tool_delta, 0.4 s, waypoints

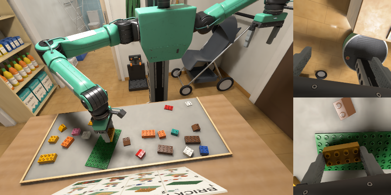R -204 507 361, 1 100 0, -3 0 -100, 62. L 515 247 655, 0 100 0, -99 0 -17, 110. Base. Camera 567, -4 65 76, 100 7 0

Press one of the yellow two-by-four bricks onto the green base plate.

R491514513500500517488 L499500500500500500500 B500500500
